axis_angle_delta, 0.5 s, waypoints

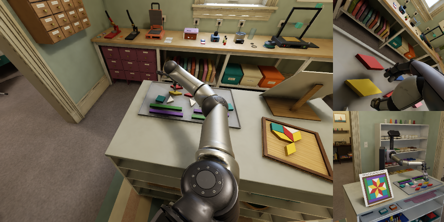R 469 -612 65, -1 1 -100, 5 -100 -1, 46, tips 13 10 105, 20 68 105, 5 68 105, -8 34 55. Base. Head -50 47. Camera 103 -64 555, 44 -52 -73, -77 -64 0

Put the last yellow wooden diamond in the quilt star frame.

position: 1.3 0.2 -0.8; rotation: -0.16 -0.13 0.98 1.4; gripper: 4.6; thumb: 0.0 0.0 0.0; index: 0.0 0.0 0.0; middle: 0.0 0.0 0.0; ring: -0.1 0.0 0.0
base: 0.0 0.0 0.0
head: 0.3 0.0
